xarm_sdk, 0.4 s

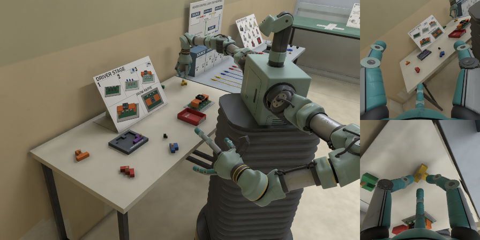R 285 -776 68, 3 2 -100, -96 29 -2, 30, tips 0 -23 146, 20 12 147, -20 12 147. L 350 323 268, 42 -91 -7, -91 -42 -1, 142, tips 0 82 147, 71 -41 147, -71 -41 147. Base. Camera 554 1111 849, -12 -85 -51, -99 11 4
right.set_servo_cartesian([284.8, -775.8, 67.6, -178.9, 1.4, -107.0])
right.set_gripper_position(178)
right.move_thumb(0.0, -23.0, 146.2)
right.move_index(19.7, 11.7, 146.8)
right.move_middle(-19.6, 11.5, 146.9)
left.set_servo_cartesian([349.5, 323.4, 267.6, -170.7, -85.9, -74.6])
left.set_gripper_position(850)
left.move_thumb(0.0, 82.0, 146.6)
left.move_index(71.1, -41.1, 146.5)
left.move_middle(-71.1, -41.1, 146.5)
base.move(0.0, 0.0, 0.0)

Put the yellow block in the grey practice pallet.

right.set_servo_cartesian([285.3, -778.8, 61.1, -180.2, 0.1, -106.6])
right.set_gripper_position(177)
right.move_thumb(0.0, -22.4, 146.1)
right.move_index(19.9, 11.9, 146.9)
right.move_middle(-19.5, 11.5, 146.9)
left.set_servo_cartesian([349.3, 323.5, 267.7, -170.0, -86.0, -75.4])
